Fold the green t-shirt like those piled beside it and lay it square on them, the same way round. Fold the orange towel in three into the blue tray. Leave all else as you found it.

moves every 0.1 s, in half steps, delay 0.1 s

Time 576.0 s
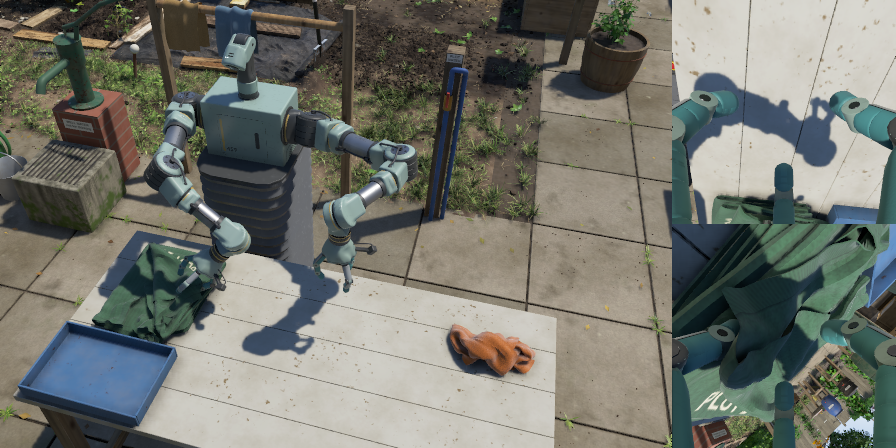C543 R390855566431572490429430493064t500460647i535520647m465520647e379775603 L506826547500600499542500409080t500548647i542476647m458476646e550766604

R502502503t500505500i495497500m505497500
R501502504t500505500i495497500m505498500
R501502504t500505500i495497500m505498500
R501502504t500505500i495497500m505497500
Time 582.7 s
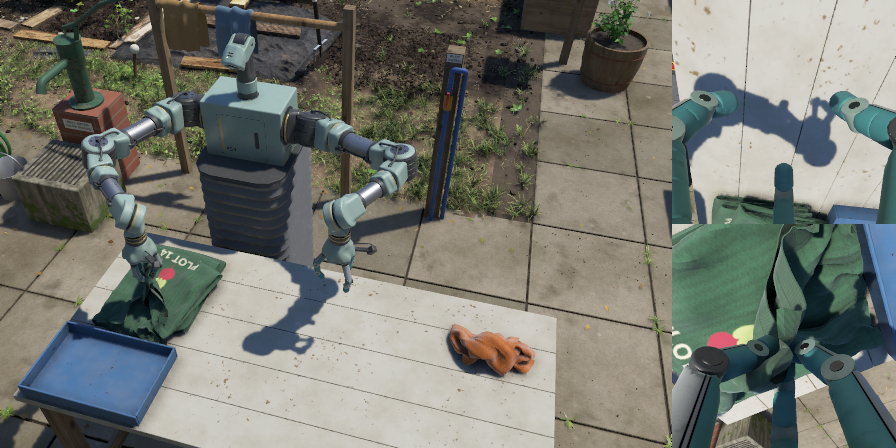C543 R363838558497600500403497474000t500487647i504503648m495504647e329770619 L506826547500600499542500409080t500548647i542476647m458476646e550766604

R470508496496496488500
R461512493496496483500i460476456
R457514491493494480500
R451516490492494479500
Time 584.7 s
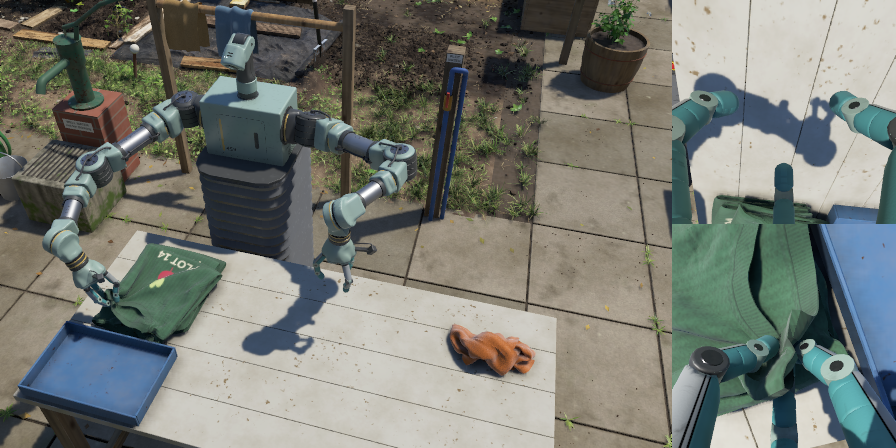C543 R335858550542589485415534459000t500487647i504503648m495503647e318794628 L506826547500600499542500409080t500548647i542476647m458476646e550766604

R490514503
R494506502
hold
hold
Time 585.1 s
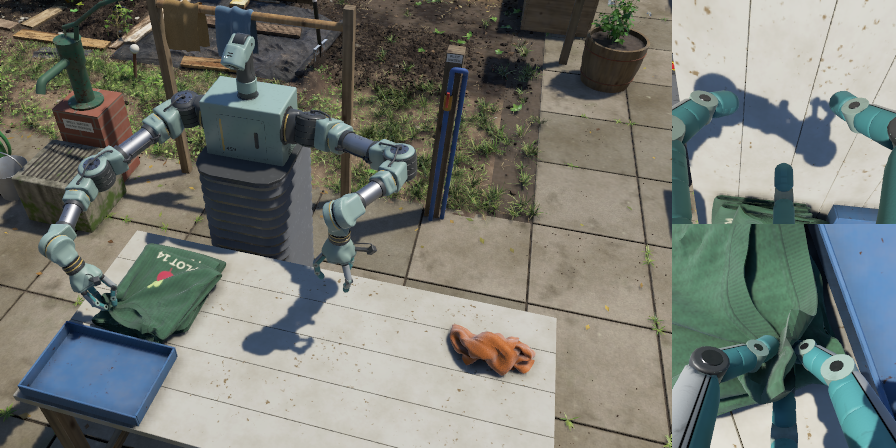C543 R333862549546587484417536458000t500487647i504503648m495503647e319797628 L506826547500600499542500409080t500548647i542476647m458476646e550766604

hold
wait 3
R502496506
hold
hold
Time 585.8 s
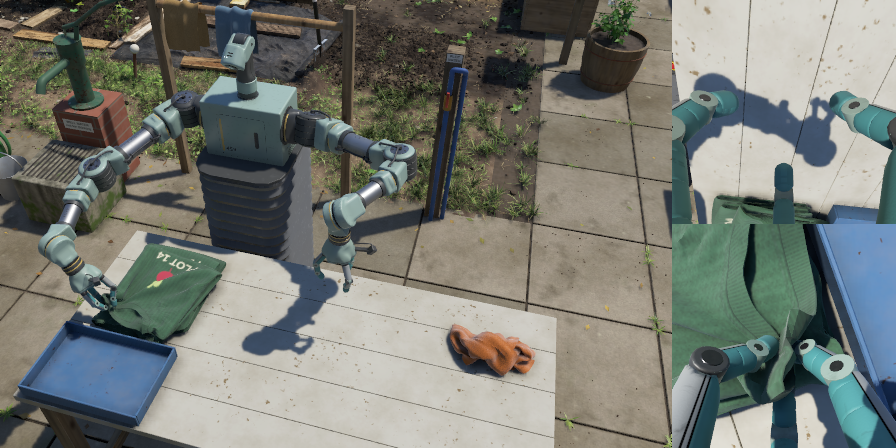C543 R333862549546587484417536458000t500487647i504503648m495503647e319797628 L506826547500600499542500409080t500548647i542476647m458476646e550766604

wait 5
Rt500527482i467480467m531482469
Rt500504494i493495489m507496490
Rt500481499i521512498m480511499
Rt500475500i529516499m473516500
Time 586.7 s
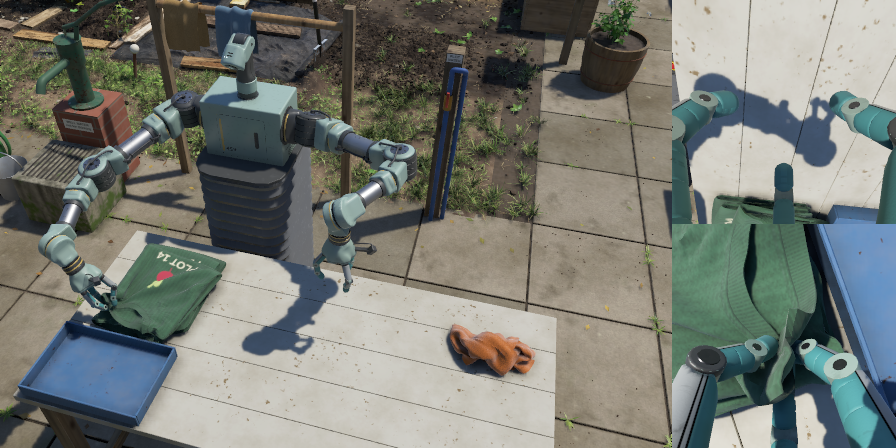C543 R333862549546587484417536458003t500485645i505504646m493504645e319796628 L506826547500600499542500409080t500548647i542476647m458476646e550766604

Rt500475501i531517501m472516502
Rt500489501i516509501m485509501
Rt500498500m495503500
Ri500500501
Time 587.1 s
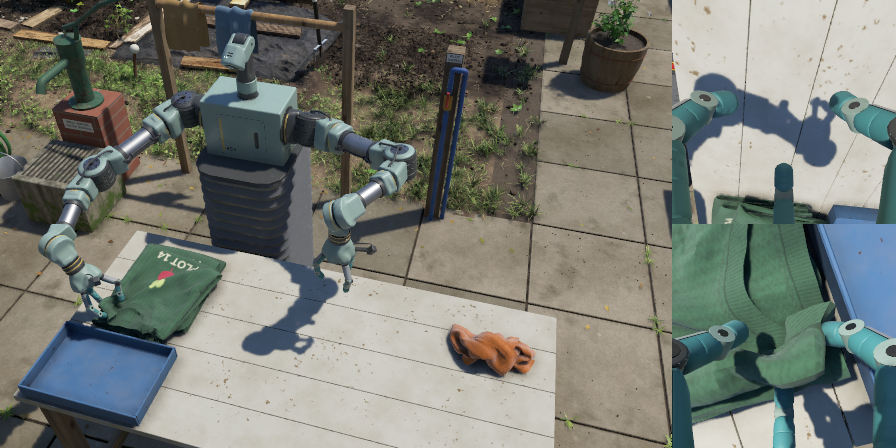C543 R333862549546587484417536458062t500460646i534519646m467519646e319796628 L506826547500600499542500409080t500548647i542476647m458476646e550766604

hold
Rt500501500
R501496504
hold
R502494506
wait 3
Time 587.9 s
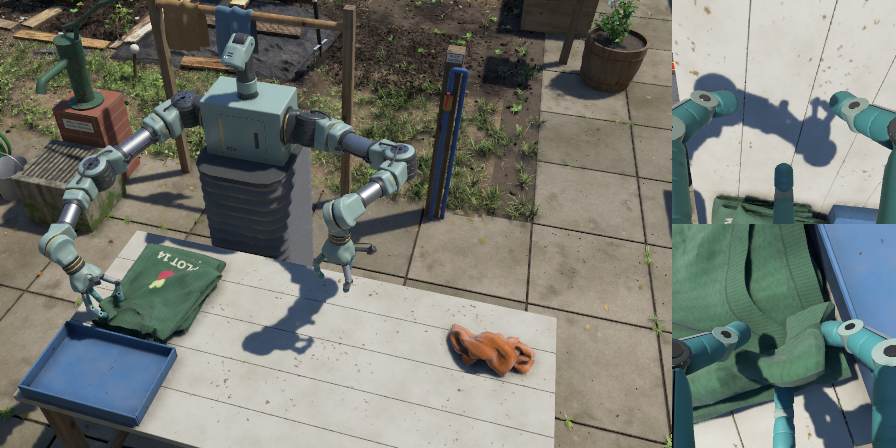C543 R333861550546587484417536458061t500462646i533519647m467519646e318796628 L506826547500600499542500409080t500548647i542476647m458476646e550766604

R501496504
R501494504
hold
hold
R499498506498500501500
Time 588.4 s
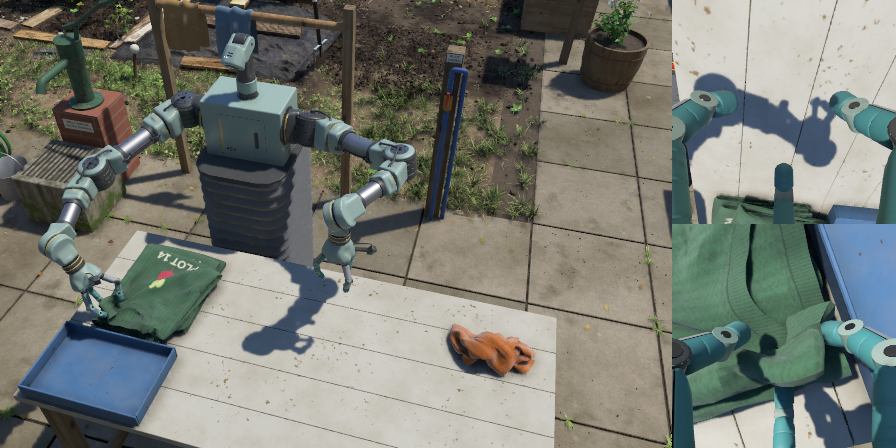C543 R333861550546587484417536458061t500462646i533519647m467519646e318796628 L506826547500600499542500409080t500548647i542476647m458476646e550766604

R497498502498502504500
R490498500494504509500
R485498496493504515500
R481498494489506520500
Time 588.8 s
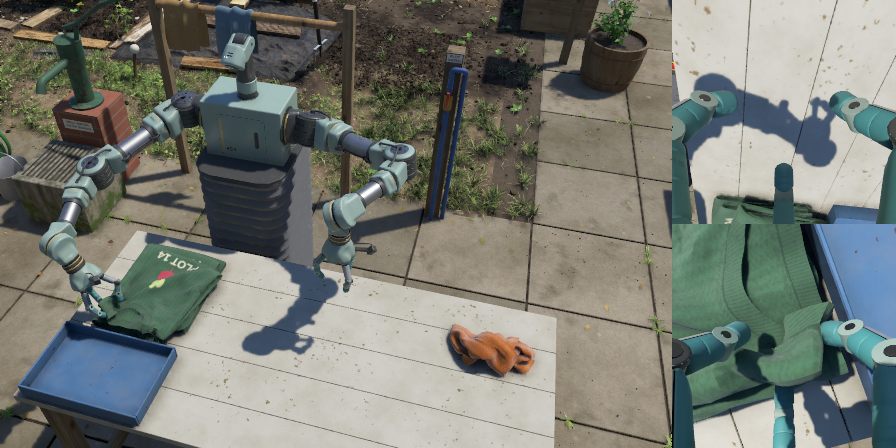C543 R332861549542589481415531458061t500462646i533519647m467519646e317796630 L506826547500600499542500409080t500548647i542476647m458476646e550766604

R477498492487508524500
R471498491487510526500
R471500491488510528500
R470500492488510528500
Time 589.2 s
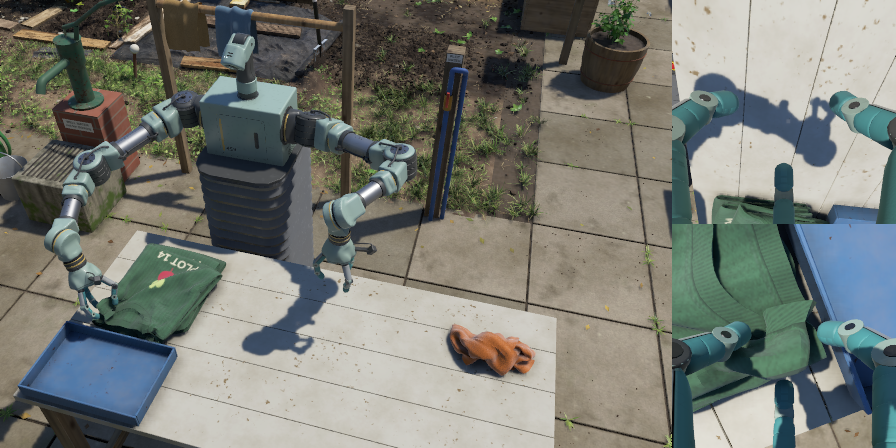C543 R328861547529592475410518460061t500462646i533519647m467519646e314795632 L506826547500600499542500409080t500548647i542476647m458476646e550766604

R470500492489510525500
R472498495491510521500
R474496498494510519500
R477494502496510515500
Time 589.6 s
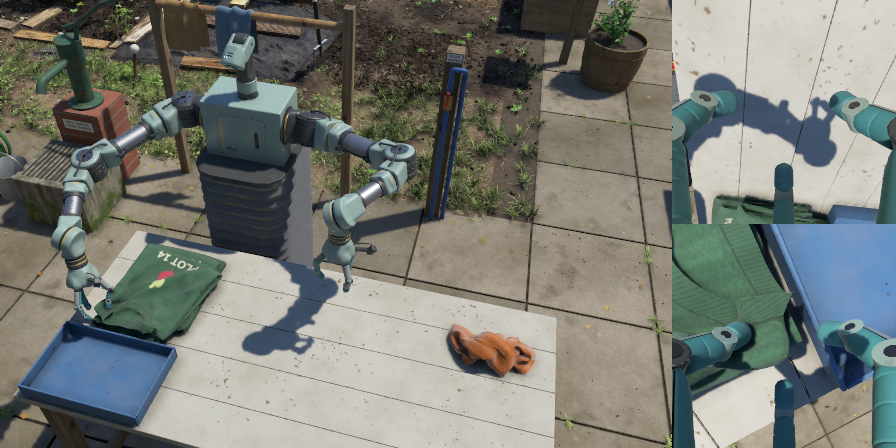C543 R322862545515594468406503465061t500462646i533519647m467519646e312793634 L506826547500600499542500409080t500548647i542476647m458476646e550766604

R477488506498512511500
R480478509499512508500
R478468511500512507500
R479458512499510506500
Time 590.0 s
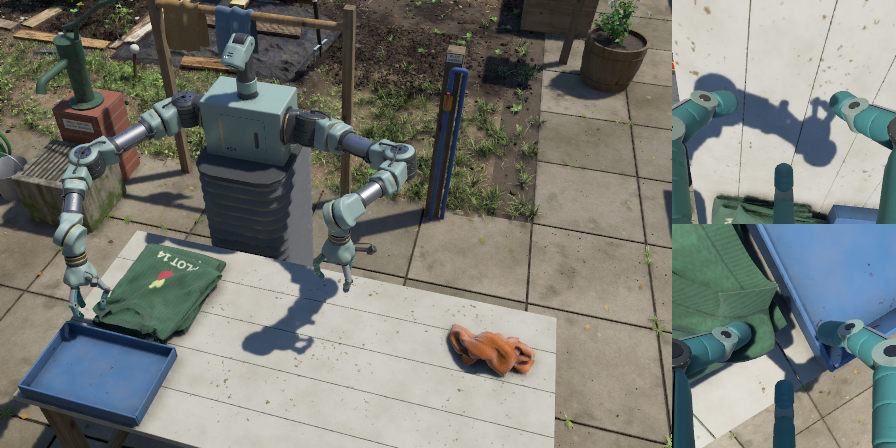C543 R318859546505594466404495472061t500462646i533519647m467519646e310790636 L506826547500600499542500409080t500548647i542476647m458476646e550766604

R479450512501510504500
R483444510500512503500
R485440510500512503500
R488442511500512503500
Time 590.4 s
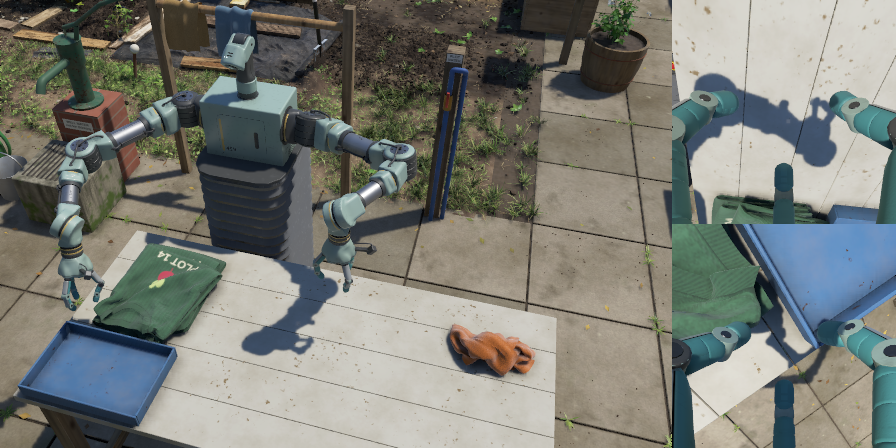C543 R315851547501594466403493478061t500462646i533519647m467519646e308785638 L506826547500600499542500409080t500548647i542476647m458476646e550766604

R489446513500512503500
R494450512500514503500
R497454517501516502500
R503454525503518500500
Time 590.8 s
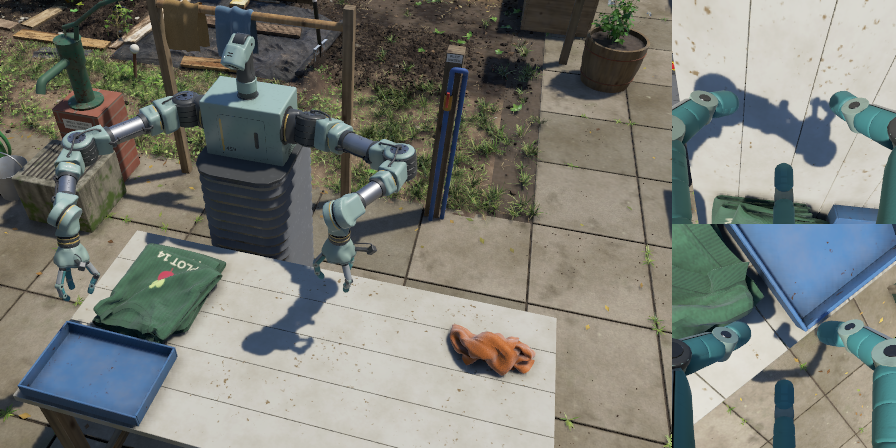C543 R313843549497594466401492485061t500462646i533519647m467519646e307781639 L506826547500600499542500409080t500548647i542476647m458476646e550766604

R504454534506518498500
R507452544508520497500
R510452552509522496500
R512452558513524494500
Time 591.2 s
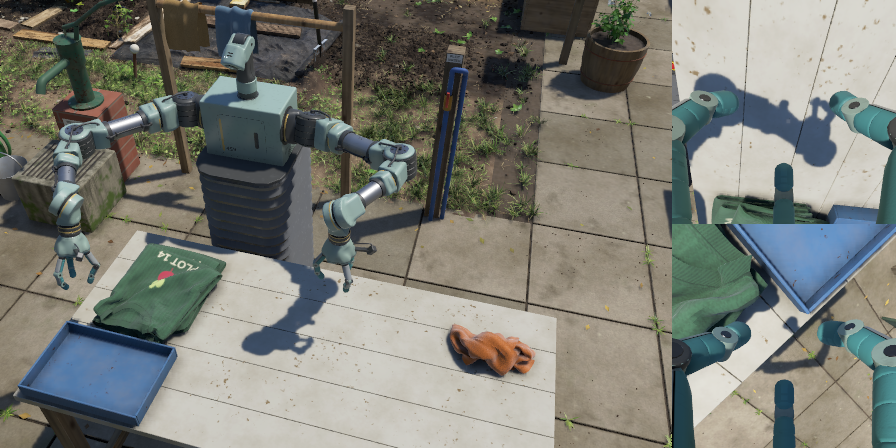C543 R314836554495595469400493495061t500462646i533519647m467519646e305776642 L506826547500600499542500409080t500548647i542476647m458476646e550766604

R512454562514524492500
R513454564514524492500
R513458564515524494500
R514460561515524494500
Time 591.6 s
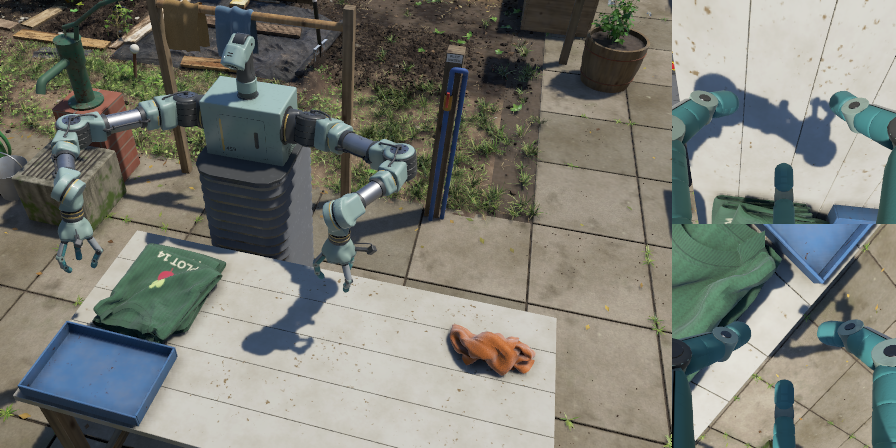C543 R317829564495597477400497509061t500462646i533519647m467519646e302771646 L506826547500600499542500409080t500548647i542476647m458476646e550766604

R513464560515522494500
R511468554514520492500
R509472547513516494500
R507478537508512494500
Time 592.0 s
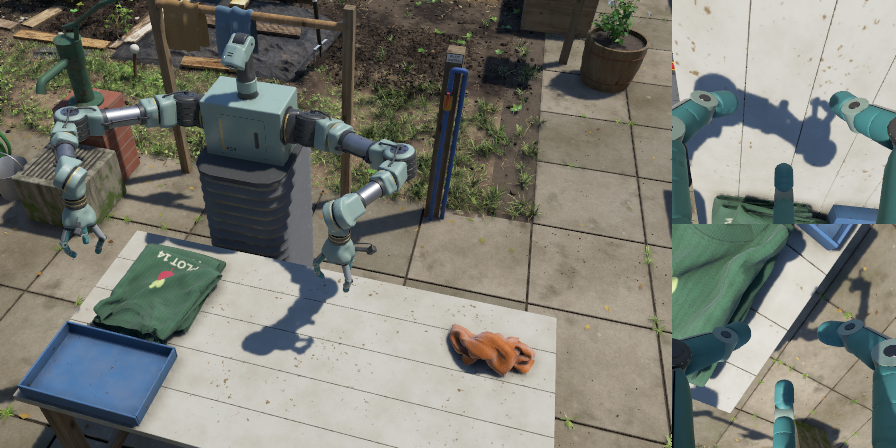C543 R319823575496599487403499522061t500462646i533519647m467519646e300765650 L506826547500600499542500409080t500548647i542476647m458476646e550766604

R505484528507508495500
R503490518
hold
hold
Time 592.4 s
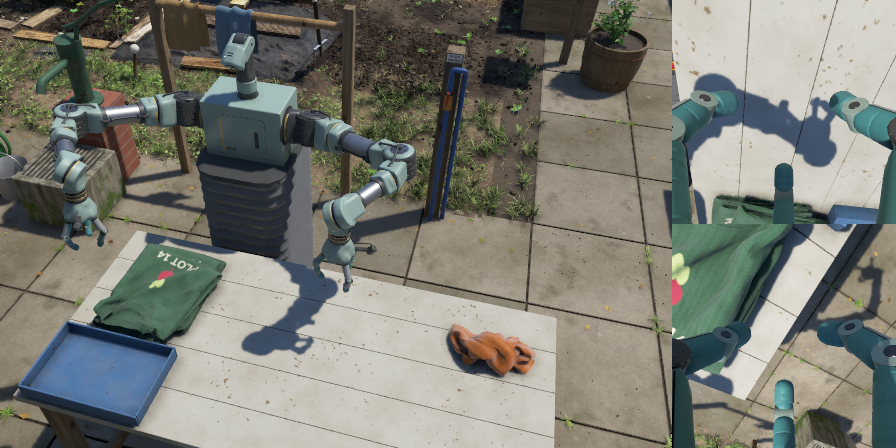C543 R320821578498599490403501526061t500462646i533519647m467519646e300764652 L506826547500600499542500409080t500548647i542476647m458476646e550766604

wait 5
R502500506i499499499 L493498505500498500500t500494500i495503500m505503500
R505502514t500507499i490494497m509494498 L486502508501496502500t500499500i499501500m501501500
R508506526496496498500t500502500i498499500m502498500 L470506514503494505500t500490499i487507498m513507498
R511510539495494496500t500509498i489494497m511494497 L456512521504490509500t500497500i497502500m503502500
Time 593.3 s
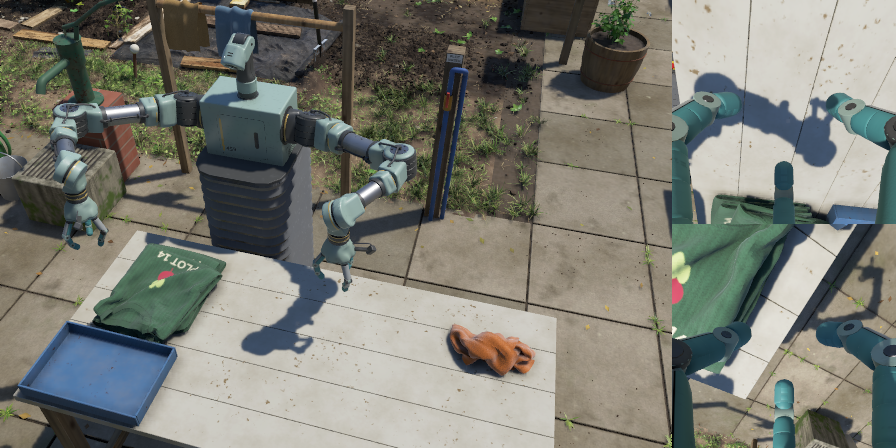C543 R320821578498599490403501526056t500464646i531518646m469518646e300764652 L505826548500600500542500409075t500545647i539478647m461477646e549766604

R514514551493492493500t500498501i503502501m498502501 L441516527505488511500t500495500i496502500m504502500
R519518562493490493500m497502501 L428520534506484513500t500492499i491505498m508505499
R522522570490488493500t500496501 L416524537508482514500t500480495i475514491m524514492
R526524575490488493500 L407528541510480517500t500496499i495503499m504503499
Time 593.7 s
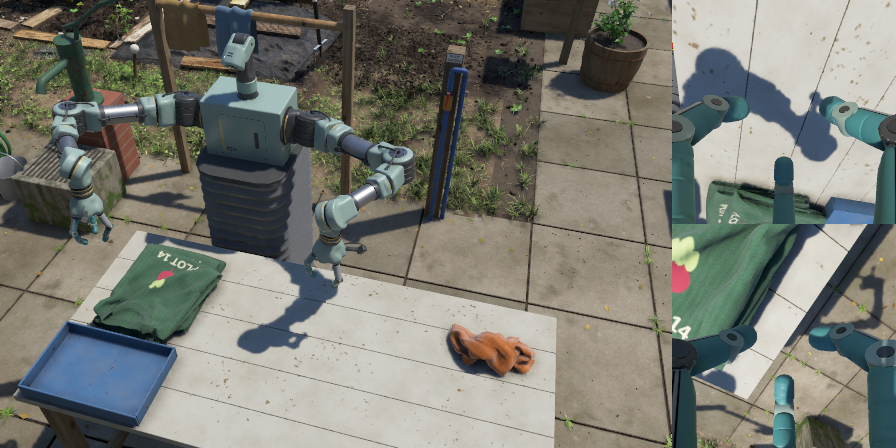C543 R323824585501599486402504522051t500466646i528516646m472517646e296767659 L497829551494600502548505412059t500538646i532482646m468481646e548768602

R528526581489486491500 L398532543511478519500t500506502i509495503m492495503
R530528584487486489500 L393534546511476519500
R530530584487484489500 L389536547511476519500m492495502
R530530584487484489500 L387538548512476521500t500502500i503498500e468534469
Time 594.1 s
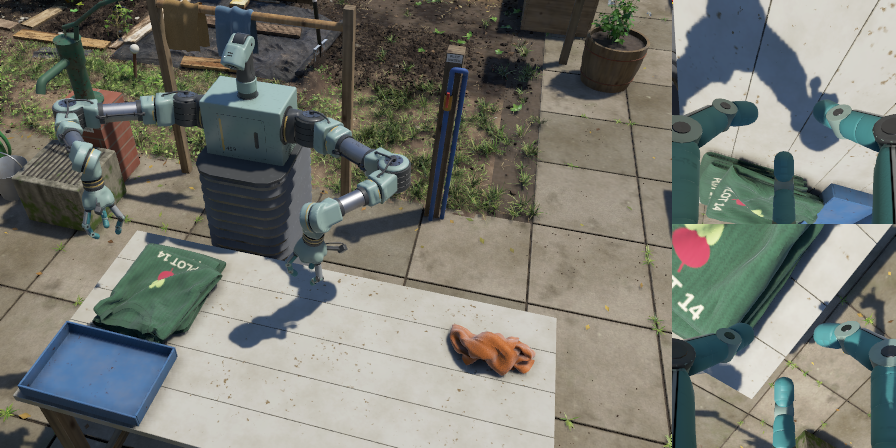C543 R328829599507597479401510513055t500465646i531518646m470518646e290774676 L478835560483598508559516421057t500537647i531482647m469482647e544774597

R529532580487484489500 L389538547512476521500
R529534575487484489500 L390538546512474521500
R527534566487486489500 L396538544512476521500
R526532560487486489500 L400538542512478521500
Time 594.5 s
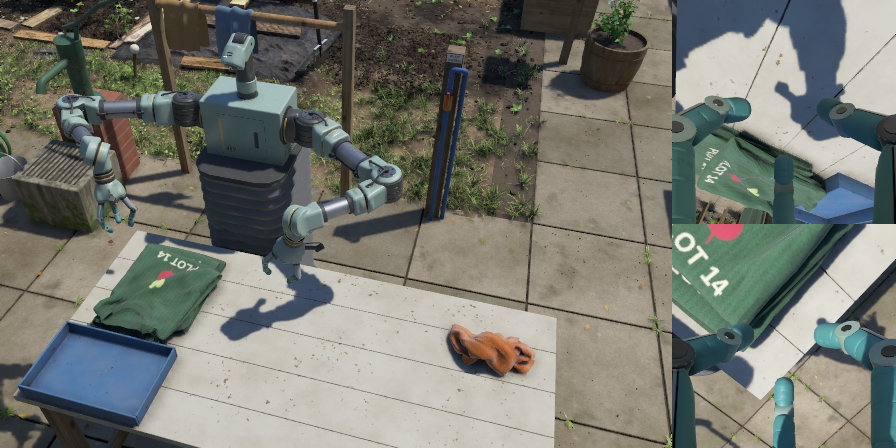C543 R333835612515595472401516502055t500465646i531518646m470518646e288778690 L459842568471595511567528431060t500538647i533481646m467481647e538781592

R523530550489488491500 L411536536513480518500
R521530539489488491500 L418532533512482516500
R517530527490490493500 L428532529512484516500
R514534520490490493500 L431532527510486515500
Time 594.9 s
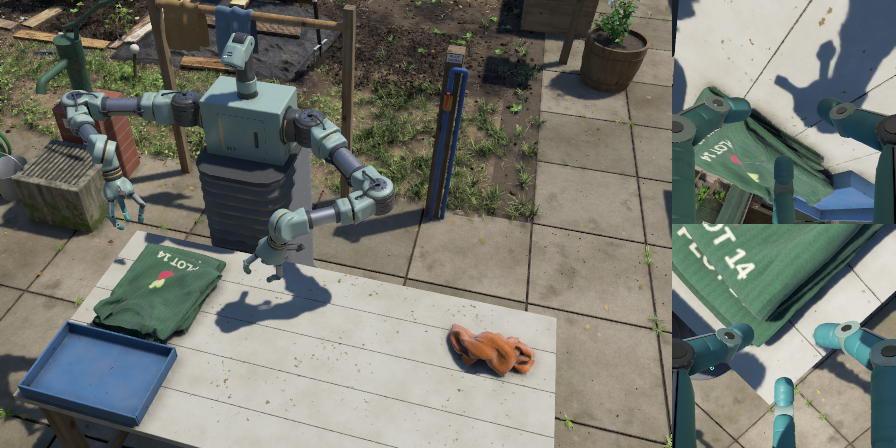C543 R337839619521592468402521495055t500465646i531518646m470518646e288780698 L445847573462591514570539440060t500538647i533481646m467481647e534786589

R513536515491492494500 L432534526512486516500
R514538512489492495500 L432536526513486515500
R514540512488492494500 L432538526513486515500e465546488
R514542512488490494500 L434538525513486515500
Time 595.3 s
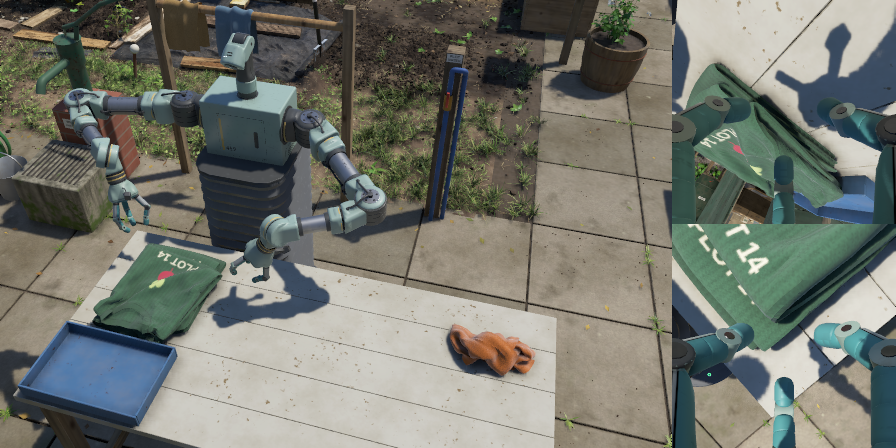C543 R339846621526589464404524489055t500465646i531518646m470518646e288782703 L433853578453587516571549449060t500538647i533481646m467481647e528794587

R514544512490490493500 L436536523513486515500
R514542510491492494500 L437536522513488515500
R513540508491494494500 L443534520512490514500
R512536506491494494500 L448532520511490512500
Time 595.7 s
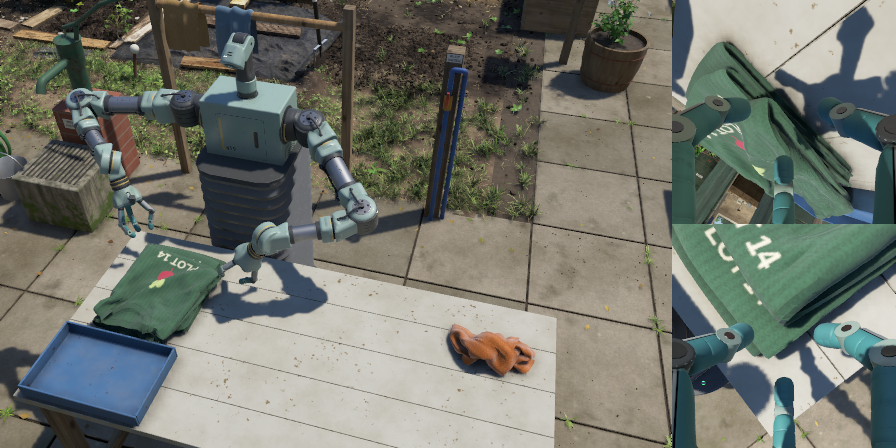C543 R342853623532586460405527482055t500465646i531518646m470518646e288784705 L422860582444581519570558459060t500538647i533481646m467481647e523802586

R509532506492494496500 L456528517510490510500
R509526506493496497500 L463522514509492509500
R508518504494496499500 L474516511507494507500
R508512504496498498500 L483510507
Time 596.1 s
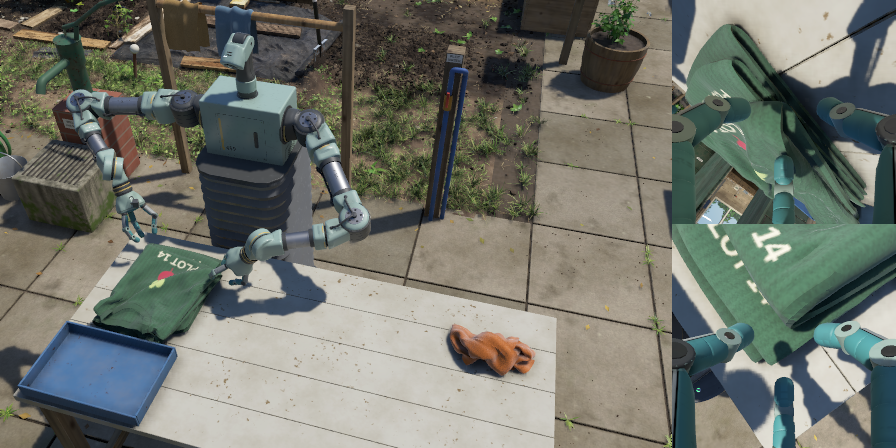C543 R343859623535583457407528478055t500465646i531518646m470518646e289785706 L413865585439576521569565467060t500538647i533481646m467481647e518809586

R504506502
hold
hold
hold
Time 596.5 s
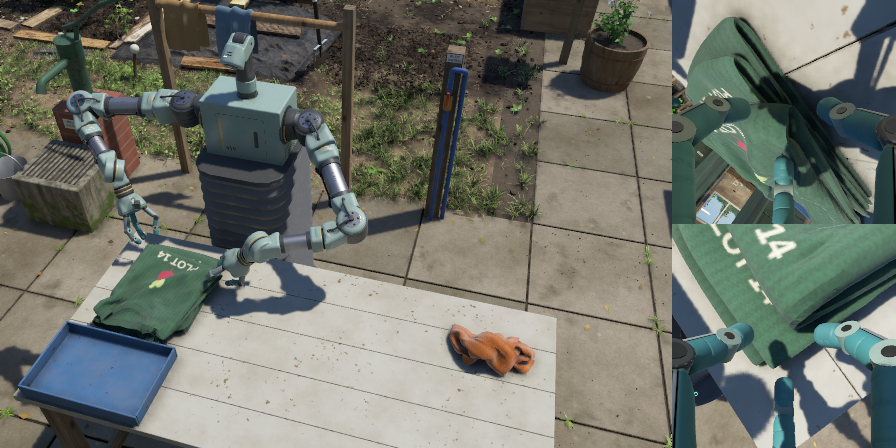C543 R344861624537582456407529476055t500465646i531518646m470518646e289786706 L411866585437575522568566469060t500538647i533481646m467481647e516812586

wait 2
L504498502
R506496501
L506498501
hold
R503498500
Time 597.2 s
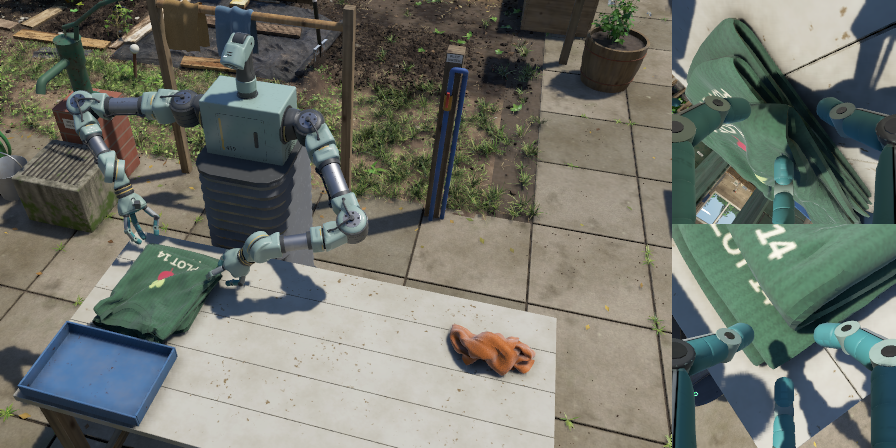C543 R344861624536582456407529476055t500465646i531518646m470518646e289786705 L411866585437575522568566469060t500538647i533481646m467481647e517812587

hold
L501498502
Rt500495500i504502500m496502500 Lt500504500i504498500m496498500
R504496499t500492500i507504500m493504500 L498498504t500508500i507496500m494497500
R508496494 L495498503
R511496487 L492498506t500504500
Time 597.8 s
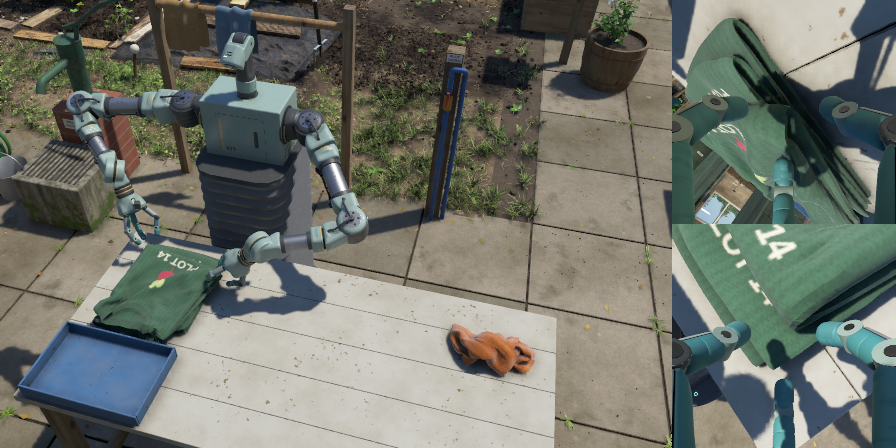C543 R344861623537582456407529476062t500460647i534519646m467519646e289786705 L411866585437575522568566469067t500542647i536479646m464479647e517812587

R513498484t500499500 L489498505i501499500m498499500
R515498480 L485498506
R517498478 L483500507500500503500
R517500478 L483502507
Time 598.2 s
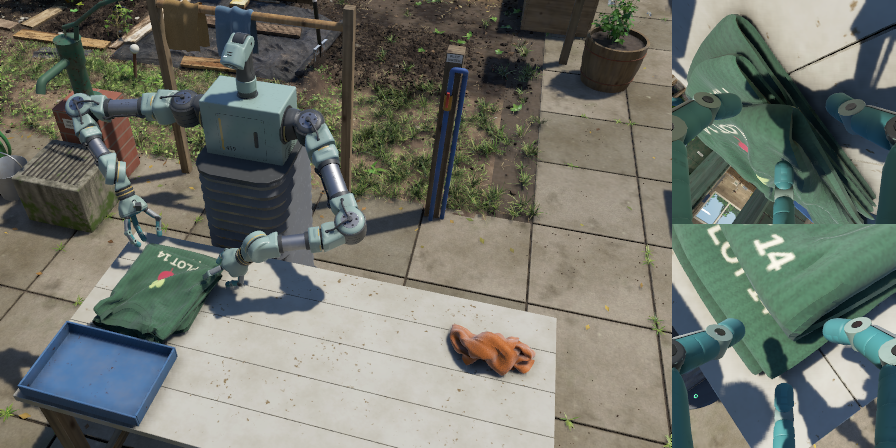C543 R346861621537582456407529476070t500457646i537522646m463521646e288787702 L409867586437575522568566469075t500545647i539477646m461478647e515812586

R515502480500498500500 L485504506
R513502481 L485502506
R512500482 L486502505
R512498482 L487500506
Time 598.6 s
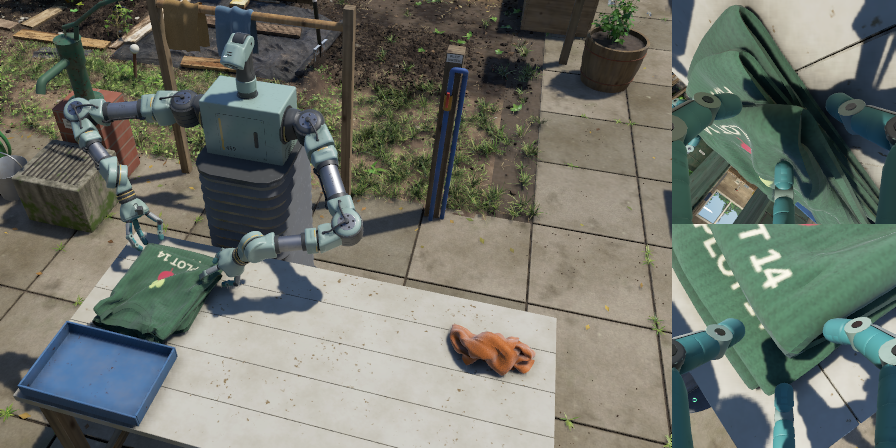C543 R348861617537582456407529476070t500457646i537522646m463522646e288788697 L406867587436574522567567469075t500545647i539477646m461477647e513814586

R513498484 L487498506
R513498484 L485496506
R513498484 L483496504
R514498482 L483496504
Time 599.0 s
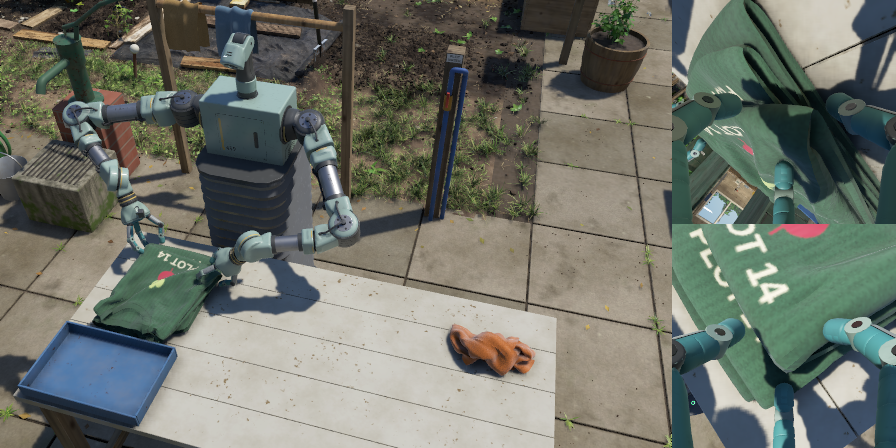C543 R349862614537582456407529476070t500457646i537522646m463522646e288789693 L404868588436574522567567469075t500545647i539477646m461477647e510814585

R514496482 L486498505
R514496482 L486496505
R513496484 L489496505
R511498485 L489492505
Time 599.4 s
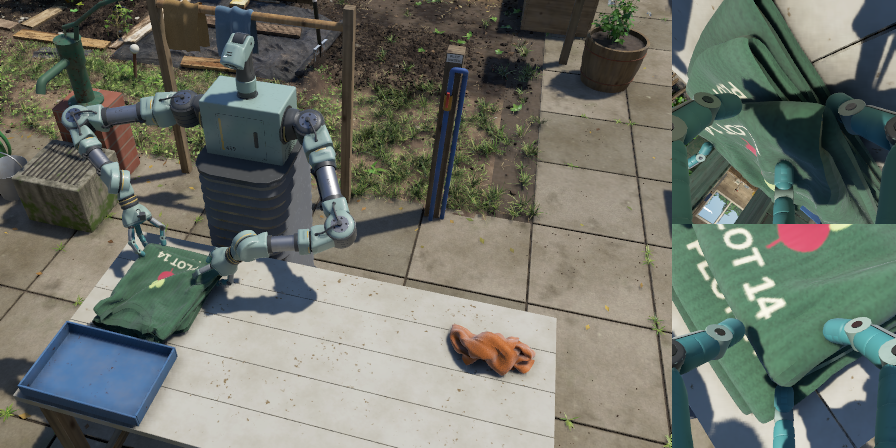C543 R351862611537582456407529476070t500457646i537522646m463522646e288790689 L401868588436574522567567469075t500545647i539477646m461477647e508815585

R512498486 L491486504
R511498487 L492480503
R510496490 L493476505e490484490
R507496493e503498480 L495476503
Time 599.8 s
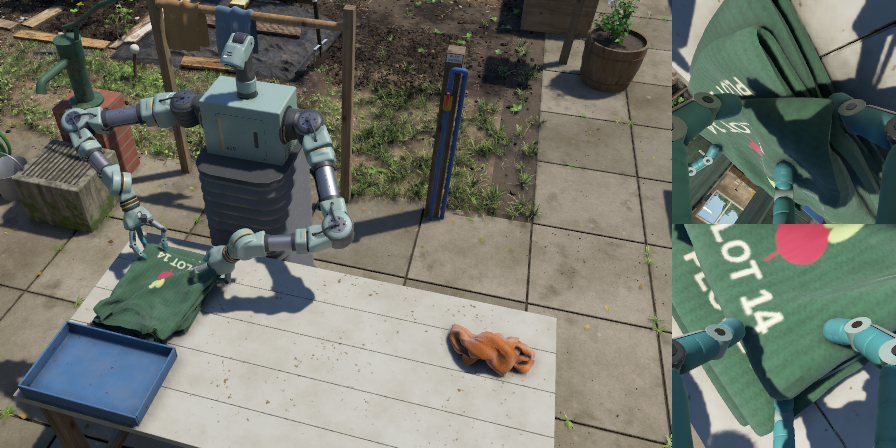C543 R353862608537582456407529476070t500457646i537522646m463522646e289791686 L399866589436574522567567469075t500546647i539477646m461477647e506814584

R507496495498500501500 L498480504
hold
L501492502
hold
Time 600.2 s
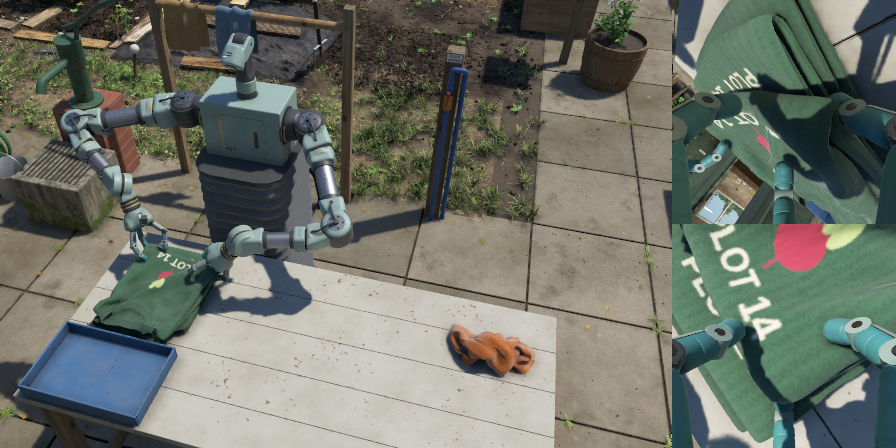C543 R353862607537582456407528476070t500457646i537522646m463522646e289791684 L398863589436574522567567469075t500546647i539477646m461477647e505812583

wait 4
Rt500501500 Lt500499500i500501500m501500500
R502498503t500505500i496498500m504498500 L504498502t500495500i496503500m504502500
R501500504 L506500501
R499500506t500505500i496498500m504498500 Lt500495500i496502500m504503500
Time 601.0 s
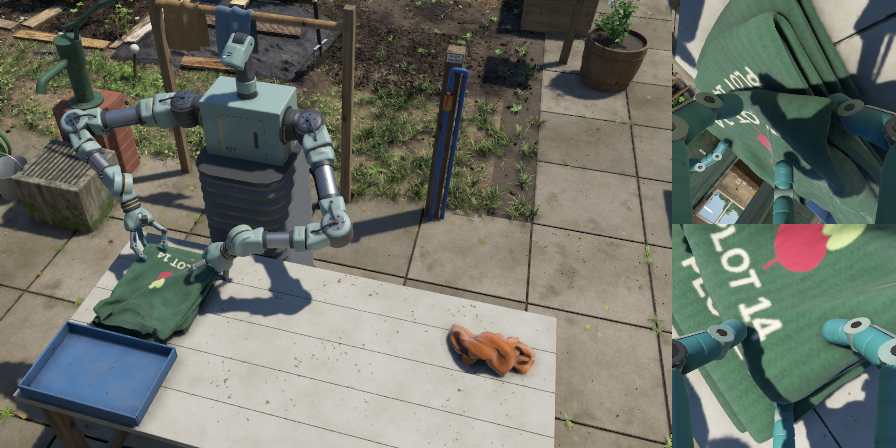C543 R353862607537582456407528476066t500460647i536521646m464521646e289791684 L398863589436574522567567469070t500543647i538479646m463478647e505812583

R499500506t500505500i496498500m504497500 L507502500t500495500i496502500m504503500
R499500506t500505500i496498500m504497500 Lt500495500i496502500m505503500
R499500506t500505500i496498500m504497500 L506502498t500495500i496502500m505502500
R499500506t500505500i496498500m504498500 L506502498t500495500i496502500m505502500
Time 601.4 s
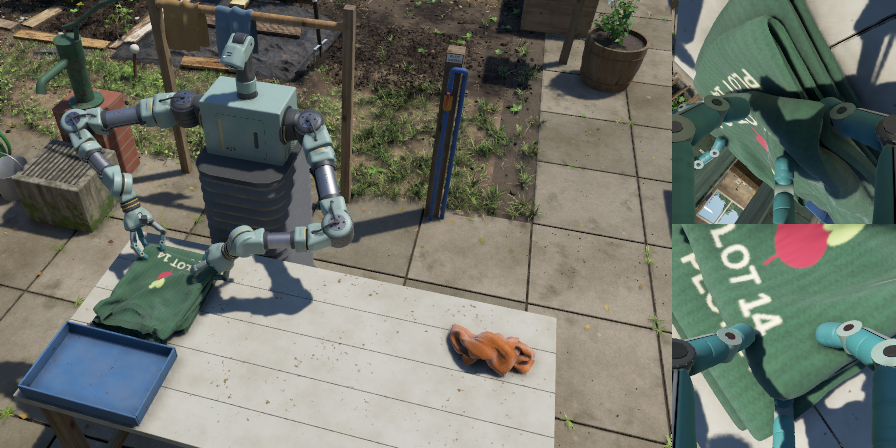C543 R353862607537582456407528476055t500466647i531518646m468518646e289791685 L399863589436574522567567469059t500537647i533481646m467481647e506812583

R499500506t500505500i496497500m504498500 L506502498t500495500i496502500m505503500
R499500506t500505500m504498500 L507500500t500495500i496502500m505503500
R497500507t500505500i496498500m504498500 L507500500t500495500i496502500m505503500
R497500507t500505500i496498500m504498500 L507500500t500495500i496502500m505503500
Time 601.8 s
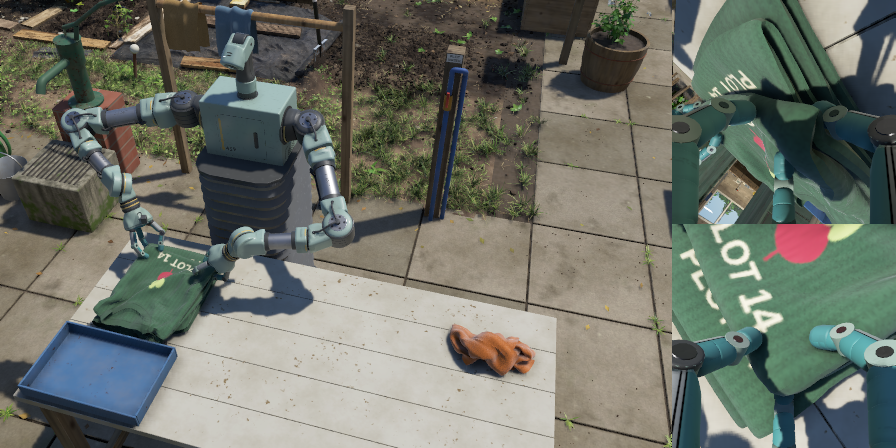C543 R352863608537582456407528476043t500473647i527515646m473516647e289791686 L399864588436574522567567469046t500531647i528484646m474485647e507812583

R499500506t500505500i496498500m504497500 L507502500t500495500i496502500m505503500
R499500506t500505500i496498500m504497500 L506502498t500495500i496502500m505503500
R499500506t500505500i496498500m504497500 L506502498t500495500i496503500m505503500
R499500506t500505500i496498500m505498500 L506500498t500495500i496503500m505503500
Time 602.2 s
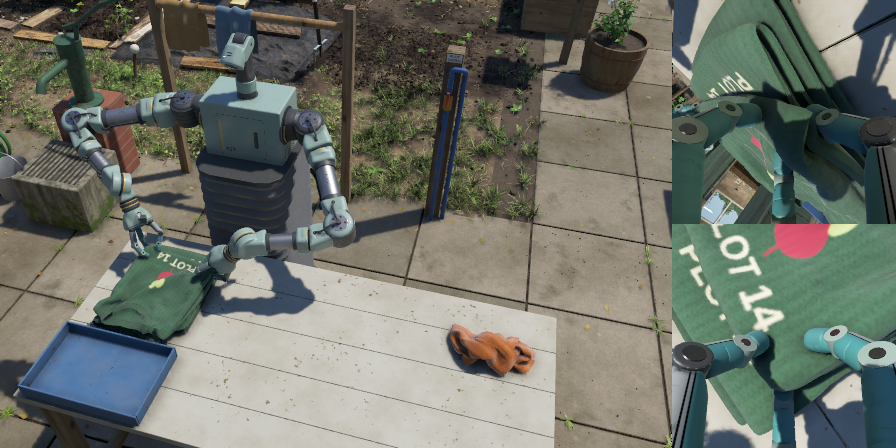C543 R352863609537582456407528476034t500478647i523513646m477513647e289791686 L400865588436574522567567469036t500525647i524486646m479488647e507813583

R499500506t500505500i496498500m505498500 L507500500t500495500i496503500m505503500
R499500506t500505500i496498500m505497500 L507500500t500494500i496502500m505503500
R499500506t500505500i496497500m505497500 L507502500t500494500i496502500m505503500
R499500506t500505500i496497500m505497500 L507502500t500494500i496502500m505503500
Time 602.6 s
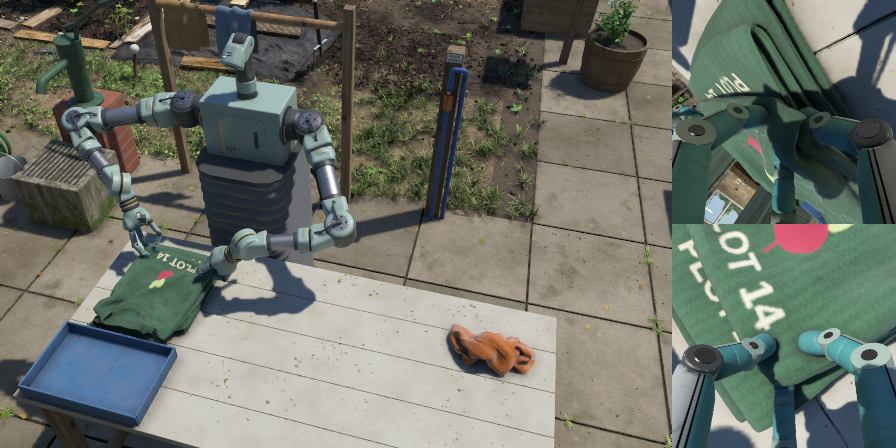C543 R351864610537582456407528476023t500484647i518511647m482511647e289791687 L401865587436574522567567469024t500519647i520489647m484491647e508813584

R499500506t500505500i496497500m505497500 Lt500494500i495503500m506503500
R499500506t500506500i495498500m506496499 L506500501t500494500i495503500m506504499
R499500506t500506500i495498500m506496499 L506500501t500493499i494503499m507504498
R499500506t500507499i494497499m507496499 L506500501t500492499i493504499m508505498
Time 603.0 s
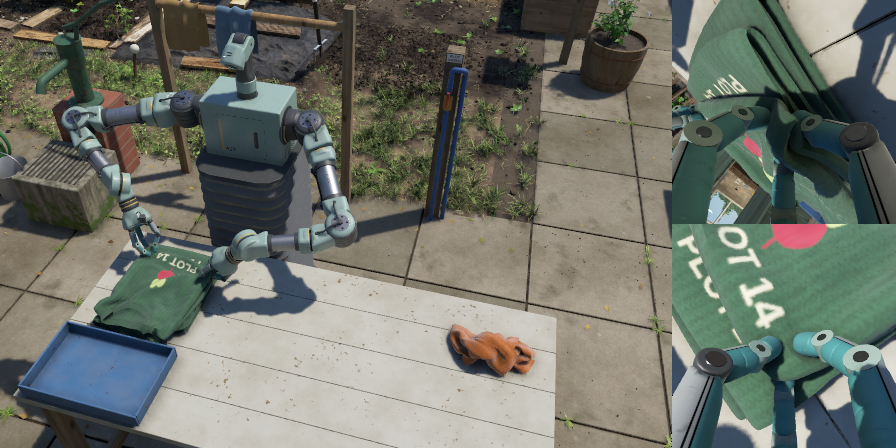C543 R350864610537582456407528475014t500490648i515508648m486509648e289791688 L402866587436574522567567469016t500513648i517490648m487492649e508813584

Rt500508499i494497499m507496499 Lt500496499i493504499m504503498
Ri493497499m503498498 Lt500490495i488507494m513509493
Rt500502498i494497499 Lt500477486i472517481m529518479
Ri493497499 L503498500t500467477i461523466m540524463
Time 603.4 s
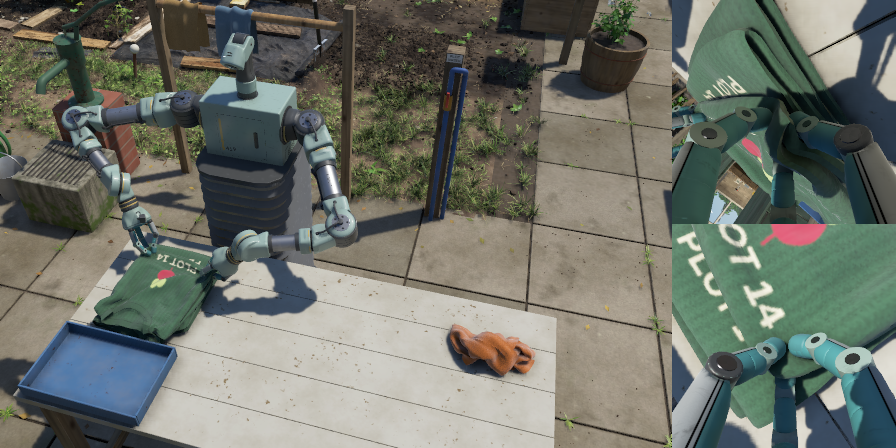C543 R350864611537582456407528476009t500493649i511506648m486509649e288791689 L402866587436574522567567469012t500511648i515491648m488492649e509813584

Ri493497499 Lt500466475i462523464m541526458
Ri493497499 Li464522465
Ri493497499
Ri494497498 Li464523466
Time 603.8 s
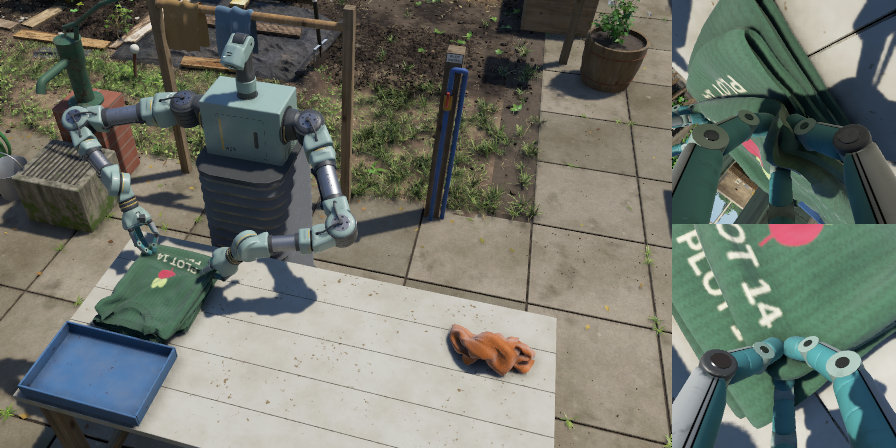C543 R350864611537582456407528476007t500491647i507503648m485509648e288791689 L402866587436574522567567469007t500509646i511492646m492491648e509813584

Rt500514492i482490487m520489489
Rt500526483i469483472m533481475
Rt500533475i462479458m541477461
Rm540477462
hold
Rm539477463
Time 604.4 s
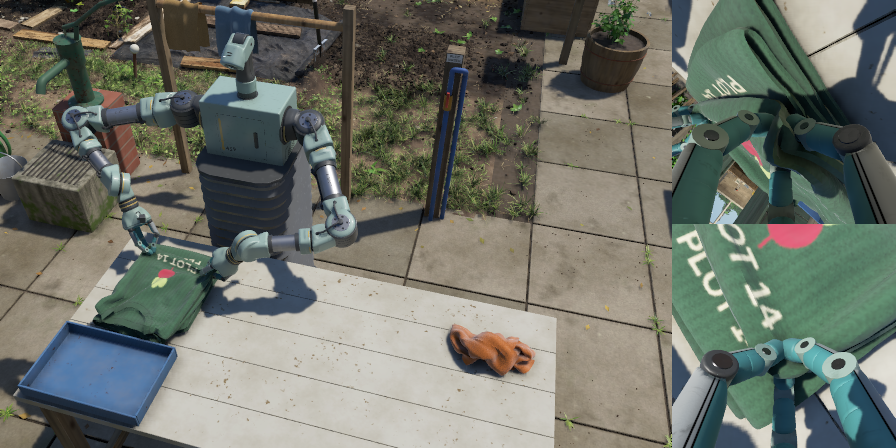C543 R350864611537582456407528476002t500494646i505502647m487507647e288791689 L402866587436574522567567469007t500509646i511492646m492491648e509813584

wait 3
R501494502 L503494505
R502488503 L505488507500498500500
R502482506 L507482510
R503478508500498500500 L506476513499498498500
R503478508 L508476514499498498500
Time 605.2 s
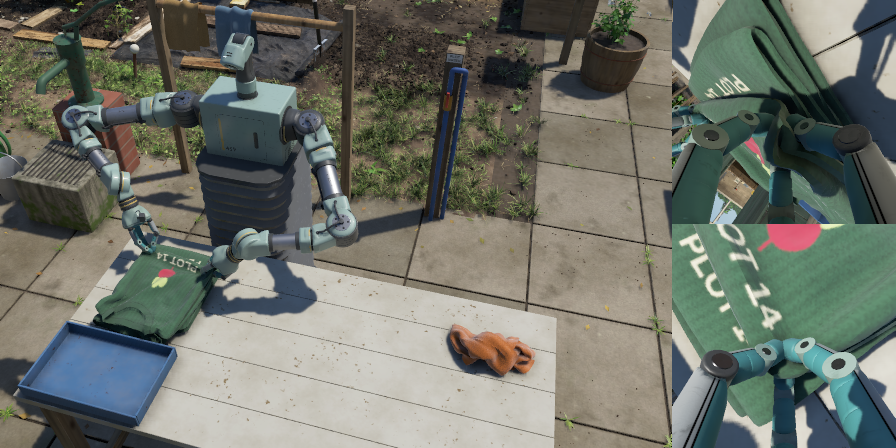C543 R350863611537582456407528476002t500494646i505502647m487508647e288790689 L402865588436574522568567470007t500509646i511492646m492491648e509813584

R503478508500496500500 L507478517499498498500
R504484509 L508482519502496499500
R504488509 L507486520
R504490512500496500500 L508488521502496499500
